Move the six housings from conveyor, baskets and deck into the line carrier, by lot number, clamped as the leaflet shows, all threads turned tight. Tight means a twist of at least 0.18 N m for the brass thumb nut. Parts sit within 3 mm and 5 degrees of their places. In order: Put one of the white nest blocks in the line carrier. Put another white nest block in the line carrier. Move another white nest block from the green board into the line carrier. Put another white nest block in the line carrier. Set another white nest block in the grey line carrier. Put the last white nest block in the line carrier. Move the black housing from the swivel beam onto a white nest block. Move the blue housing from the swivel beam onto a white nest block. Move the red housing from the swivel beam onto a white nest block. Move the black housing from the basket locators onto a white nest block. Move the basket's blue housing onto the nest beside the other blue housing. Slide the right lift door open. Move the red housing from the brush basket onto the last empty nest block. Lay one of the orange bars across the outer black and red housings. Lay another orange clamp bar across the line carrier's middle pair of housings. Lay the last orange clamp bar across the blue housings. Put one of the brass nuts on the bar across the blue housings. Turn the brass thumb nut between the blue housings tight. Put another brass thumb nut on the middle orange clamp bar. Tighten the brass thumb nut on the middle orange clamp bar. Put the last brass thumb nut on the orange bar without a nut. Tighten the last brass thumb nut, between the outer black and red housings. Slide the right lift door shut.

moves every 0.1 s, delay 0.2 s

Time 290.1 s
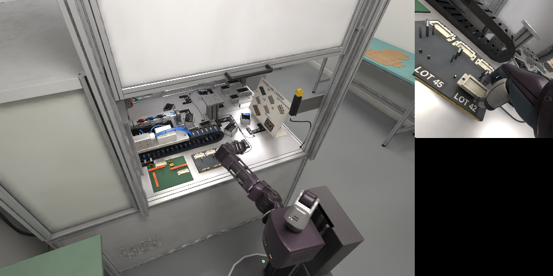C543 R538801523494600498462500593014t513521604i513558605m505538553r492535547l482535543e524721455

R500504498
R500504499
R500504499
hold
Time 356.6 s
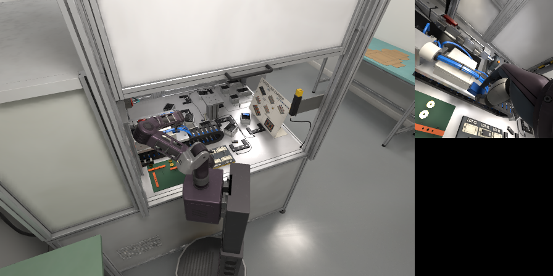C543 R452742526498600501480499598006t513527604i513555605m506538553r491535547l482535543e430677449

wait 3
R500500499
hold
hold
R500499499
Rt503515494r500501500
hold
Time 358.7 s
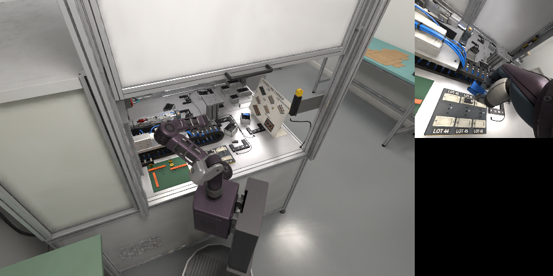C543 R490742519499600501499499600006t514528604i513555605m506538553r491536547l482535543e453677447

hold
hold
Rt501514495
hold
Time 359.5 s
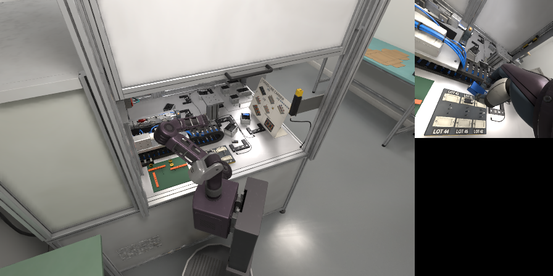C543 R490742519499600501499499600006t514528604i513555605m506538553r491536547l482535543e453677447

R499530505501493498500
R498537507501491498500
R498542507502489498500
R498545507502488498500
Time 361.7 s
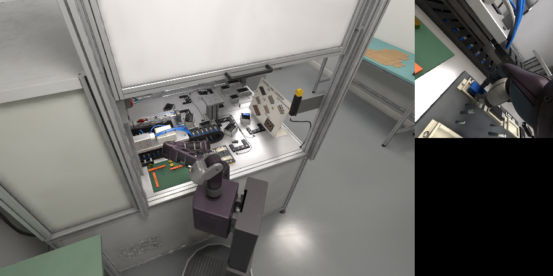C543 R488797528506600507461496592006t514528604i513555605m506538553r491536547l482535543e452724466

R500503498
R499503498
R498502498500500501500
R499502498499500502500
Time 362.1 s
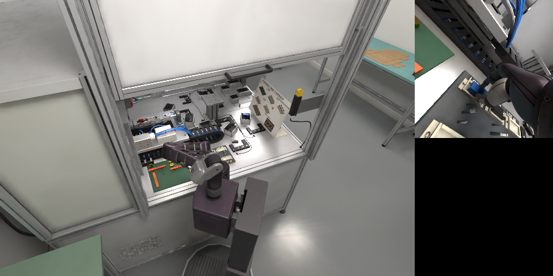C543 R488798527506599509462494592006t514528604i513555605m506538553r491536547l482535543e452726465

R500502499498500504500
R502502499498500505500t500514496
R502502499498500505500
R502501499
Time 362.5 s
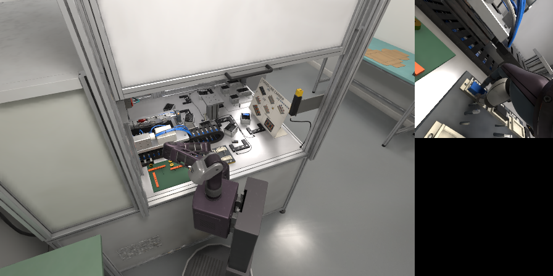C543 R487799527501600507462494592006t514528604i513555606m506538553r491536547l482535543e453726467

R501500499499500502500
R500499499500500501500
hold
hold
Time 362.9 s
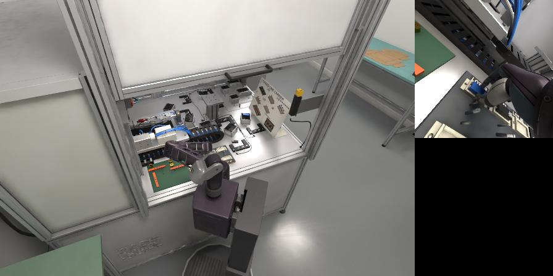C543 R488800527498600505463494593006t513528604i513555605m506538553r491536547l482535543e454726469

Rt500511497i501488497
Rt500504499i500496499
Rt500499500i500501500
R501500499t500497500i500503500
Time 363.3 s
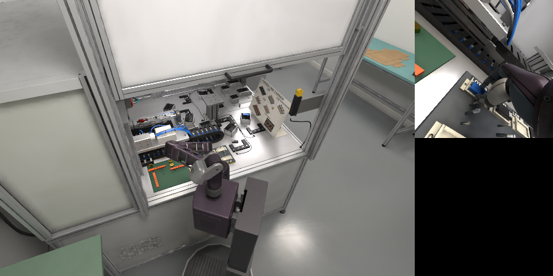C543 R488800527498600506463494593006t513527605i513555606m506538553r491536547l482535543e454726469

Rt500495500i501505500
hold
Rt500495500
Rt500494501i500499500
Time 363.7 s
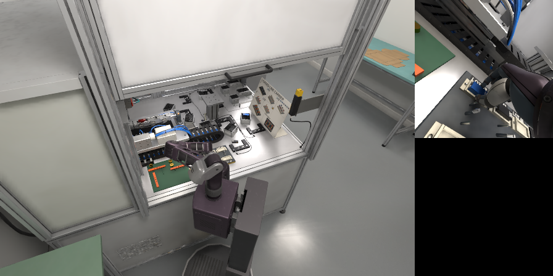C543 R488800528498600506463494593009t513526604i513559606m506538553r491536547l482535543e454726469

R501498498t500494501
R501490497t500493501
R501479497t500492501
R500467497500501500500e497474499
R500459497500502500500t500497500m500499502r500500501l500500501
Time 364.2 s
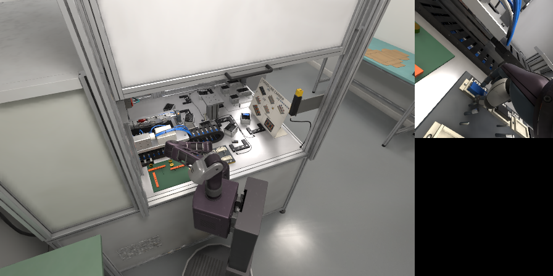C543 R488798527498600506463494593013t513523604i514559606m506538553r491536547l482535543e454723468

R501454495499505500500t500501500m500500505r500500503l500500503
R502450493498508500500i499500500m500500506r500499504l500499503e494456488
R502448491498511500500m500500505r500498505l501498505e497451485
R503449490499512500500t499501500m500500505l501498503
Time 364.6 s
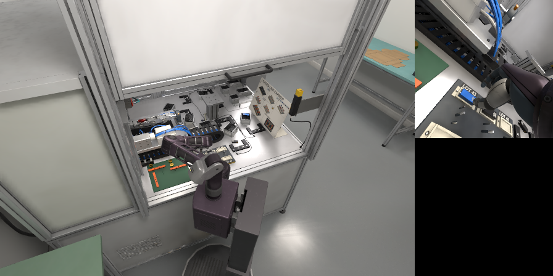C543 R488784526498600505466494594017t513518605i514559606m506537555r491536548l481535544e452713467

R503449489499513500500m500499503r500500502
R503450489498512500500m500500502r500500502l500500501
R503452490498512500500m500500501l500500502
R503456491498511500500
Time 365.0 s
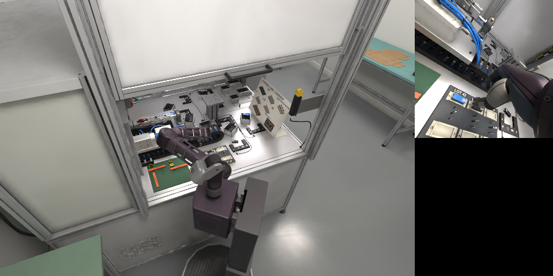C543 R489763523499600504481496598015t513520605i513559606m506537561r491534553l482533548e451695459

R502464493499508500500r500500501e506471480
R502474494499506500500e509474486
R501485497e507483492
Re503493497
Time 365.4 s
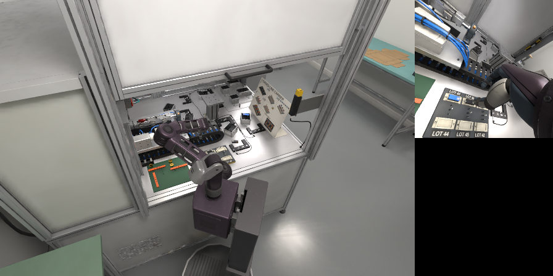C543 R490744519498600501497499600015t512520605i513559606m506537562r491534555l482533550e453678448

hold
hold
hold
hold
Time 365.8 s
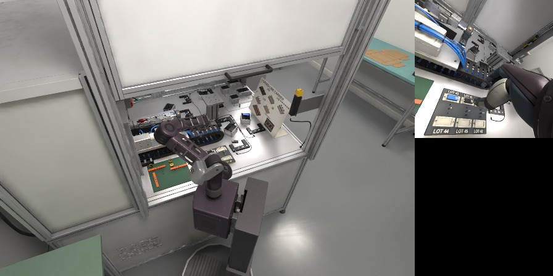C543 R490742519499600501499499600015t512520605i513559606m506537562r491534555l482533550e454676447

B501500500
B509498502
B524496506
B537494510
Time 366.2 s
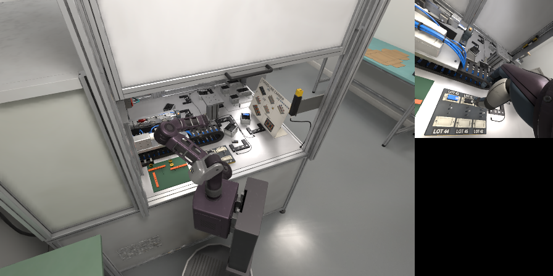C543 R490742519499600501499499600015t512520605i513559606m506537562r491534555l482533550e453676447

B545493511
R495501500 B544493511
B536494509
B520496505
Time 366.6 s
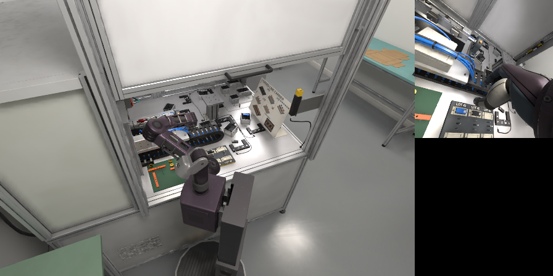C543 R467743527499600501495499600015t512520605i513559606m506537562r491534555l482533550e434676454

hold
hold
hold
hold
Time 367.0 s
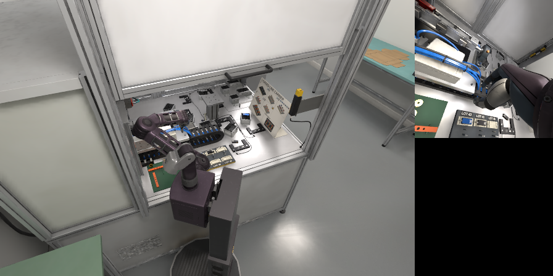C543 R462742529499600501495499600015t512520605i513559606m506537562r491534555l482533550e429676456

R495501501500500499500
hold
hold
hold
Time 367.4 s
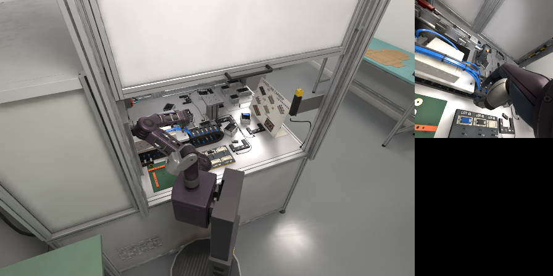C543 R462742529499600501495499600015t512520605i513559606m506537562r491534555l482533550e429676455

hold
hold
R491495502500499501500t500497500i500502500e505491498
R481490505499497502500e510482495
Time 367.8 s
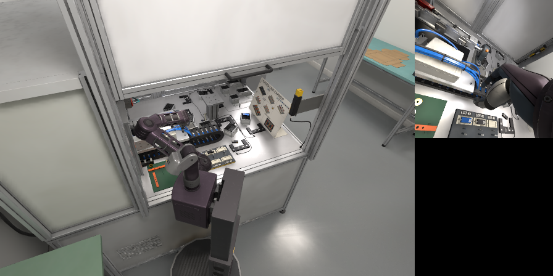C543 R463742529499600501495499600015t512520605i513559606m506537562r491534555l482533550e429676455

R470484508499496504500t500498500e518473494
R462481510499495505500e522471496
R455480512499494506500e515482498
R452483514499493506500e504497502
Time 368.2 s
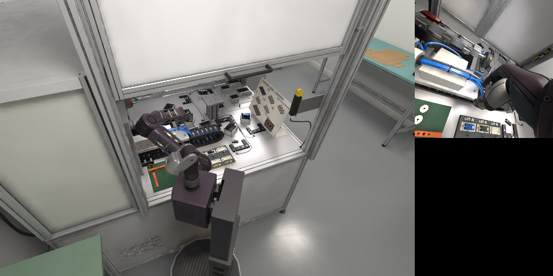C543 R451737532494600499490500599019t512517605i513561606m506537562r491534555l482533550e435667453

R449489515499493507500e496507507
R447495515498493507500e494511511
R448499515498493507500e495513514
R449501515499493507500e495515517
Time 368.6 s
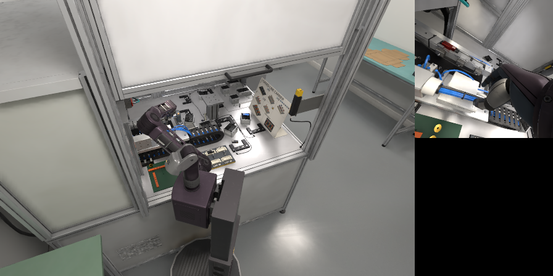C543 R431732539486599496480501598019t512517605i513561606m506537562r491534555l482533550e435668455

R449505514499493508500e495517519
R450510514499493508500e495521522
R452513514499493507500e496523523
R457514513499494506500e497524522
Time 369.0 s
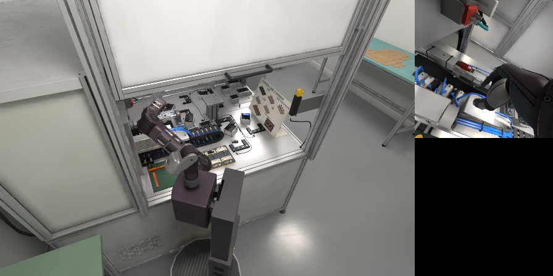C543 R410734545478597492471501596019t512517605i513561606m506537562r491534555l482533550e433675462

R467512509499496505500
R477509506500497504500
R488504503500498503500
R495501501
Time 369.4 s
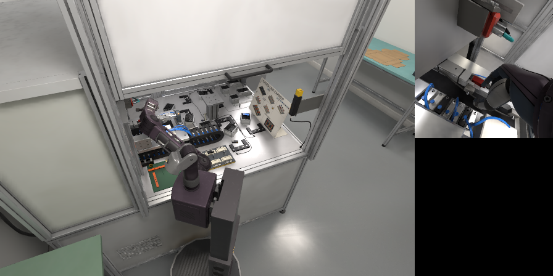C543 R396739549473596489465501594019t512517605i513561606m506537562r491534555l482533550e431682468

R499500499
R500500499
hold
hold
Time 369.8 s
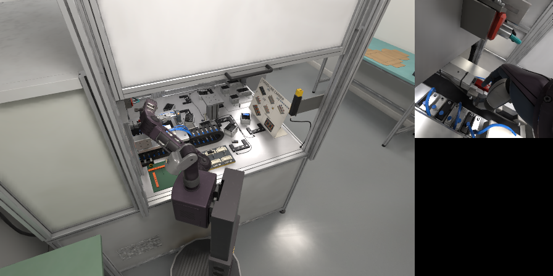C543 R393740550471595488463500593019t512517605i513561606m506537562r491534555l482533550e431685470

hold
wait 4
R499502507
R496506516
R494510523
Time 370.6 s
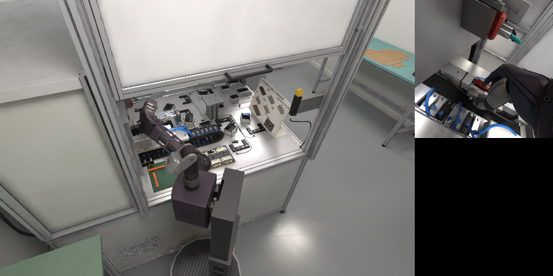C543 R393740551471595488463500593019t512517605i513561606m506537562r491534555l482533550e432686471

R493512524
R495513517
R497512508501500501500
R499509501
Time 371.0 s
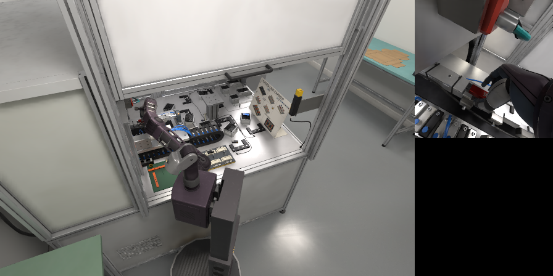C543 R391745560472595488463501593019t512517605i513561606m506537562r491534555l482533550e434696481

R500507499
hold
R501501499
hold
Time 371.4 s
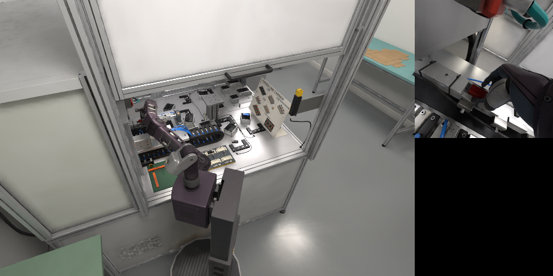C543 R390748561471595489463500593019t512517605i513561606m506537562r491534555l482533550e435698482

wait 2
Rt500507500i500493500
hold
Ri500493500
Rt500505500i500492500
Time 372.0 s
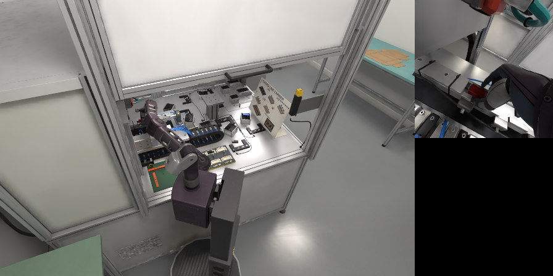C543 R390748561471595489463500593012t512522605i513558606m506537562r491534555l482533550e435698482

Rt500505500i500497499
Rt500505500
Rt500503499i501491498
Rt501508497i502484496m500500499r500500499l500500499
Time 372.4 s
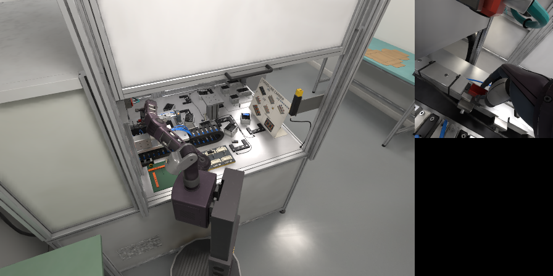C543 R390748561471595489463500593008t512526605i512557606m506537562r491534555l482533550e435698482

Rt501513495i503479494m500500497r500500498l501500498
Rt502515495i504477493
R502495496m500500497r500500498l501500498
R503486493m500500497r500500498l501500498
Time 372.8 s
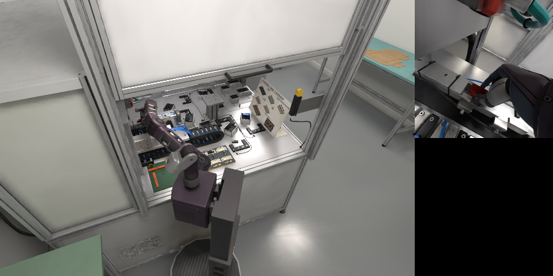C543 R390748562471595489463499593006t513528604i513556607m506537560r491534554l482533549e435698482

R507479484t500513495r500500498e498475485
R516478471t500512496i500482494m500500497r500500498l500500498
R528483465500502498500t501511497i499485495r500500498l500500498
R540491469501504495500t503513496i500485495m500500498r500500498
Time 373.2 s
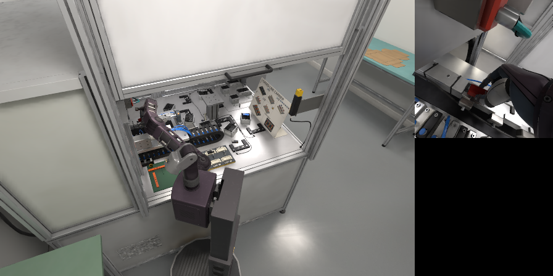C543 R393742556470595489463500593006t512526604i515553607m506537557r492534551l483533547e433689476

R549496475501506494500t503516495i502484494m500500498r500500498l500500498
R553500480501507493500t503518494i503483494m500500498r500501498e503476479
R554501481501507492500m500501498l500501498e505479483
R553501482502507492500t502516494r500501498e505483485
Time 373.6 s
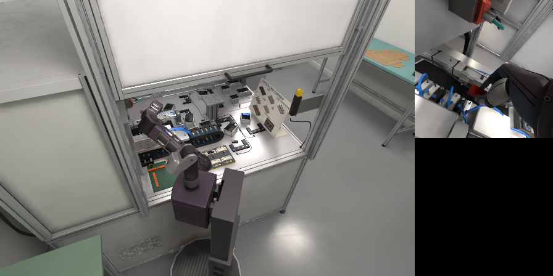C543 R411740545476597492471500596006t513525605i513552606m506537554r492534549l482533544e432677464

R553501482502507493500t502516495e505486487
R553501482501507493500e505488490
R554501483501507493500e505489492
R554501483501508492500e504491493
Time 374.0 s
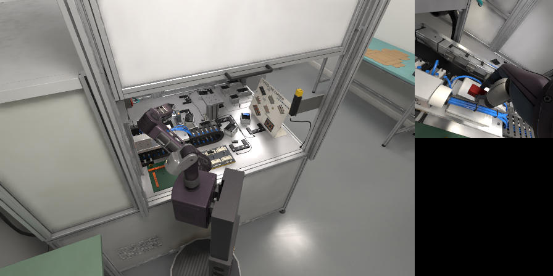C543 R429741539484599496479500598007t513525605i513552606m506538553r492535547l482534543e434671459

R552501483502508492500e504493495
R549502484502507493500
R542501486501506494500
R534501489501505495500
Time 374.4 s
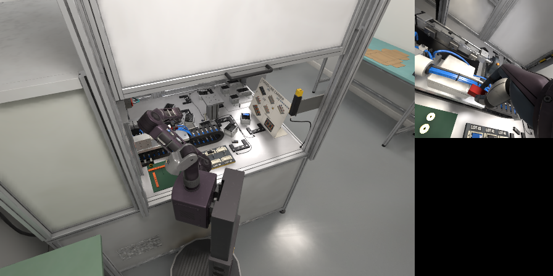C543 R453742532494600500490500600007t513525605i513552606m506538553r492535547l482534543e436667456

R522500492
R510500495500501498500t502514496i502486496r500501499l500501500
Rt501510497i501490497
Rt501509498i501492498r500501500
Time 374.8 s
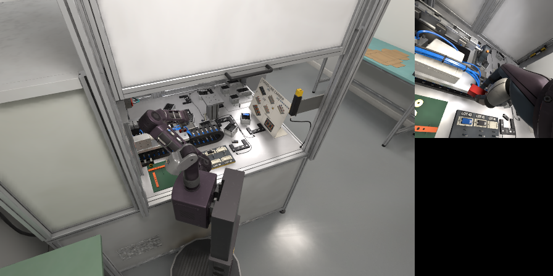C543 R463742529498600501494499600007t513525605i513552606m506538553r492535547l482534543e437667456

Rm500500501r500500501l500500501
hold
Rt501510497m500499502
R500500499
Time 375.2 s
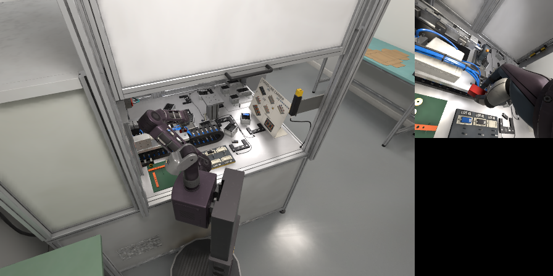C543 R463742529499600500494500600008t513525605i513553606m506538553r492536548l482535544e436667456

hold
hold
hold
R500499499 B498502501
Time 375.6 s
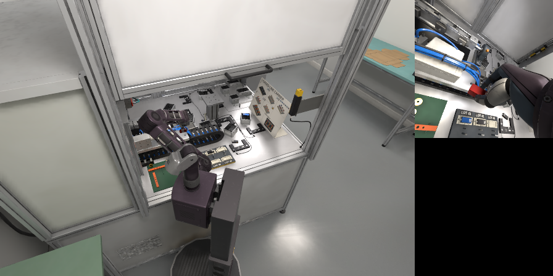C543 R463742529499600500494500600007t513525604i513553606m506537555r492536548l481535544e436667456

B491509504
B482519508
B473528513
B466535516
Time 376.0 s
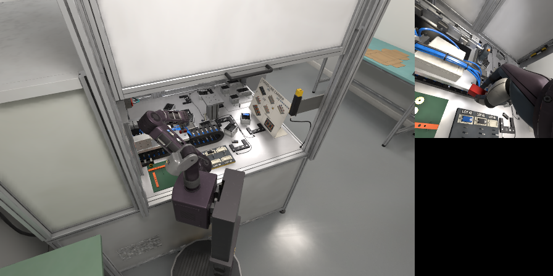C543 R463743525499600500493500600007t513526604i513553606m506537555r492536548l481535544e438667450

B461540518
B458543520
B458544520
B459542519
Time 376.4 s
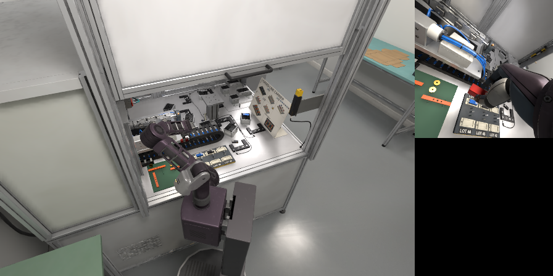C543 R467742504499600500489499599007t513526604i513553606m506537555r492536548l481535544e444666432

B464537517
B470531515
B478523511
B486514507
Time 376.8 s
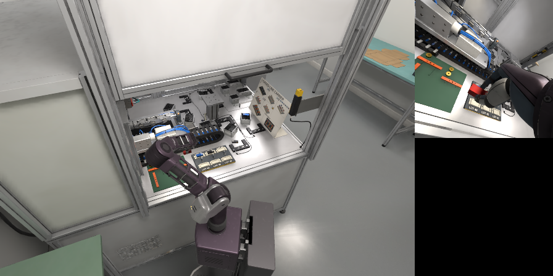C543 R473742478499600501483499598007t513526604i513553606m506537555r492536548l481535544e455667403

hold
hold
R504508508500499501500 B500500500
R512513512500498502500
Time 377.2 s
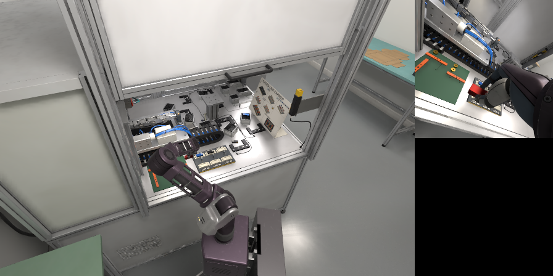C543 R474742473499600501481499598007t513526604i513553606m506537555r492536548l481535544e458667398

R521519516500497503500
R526524522500496503500
R529530528501496504500
R530532530501496504500t500510498i502489497r500500501
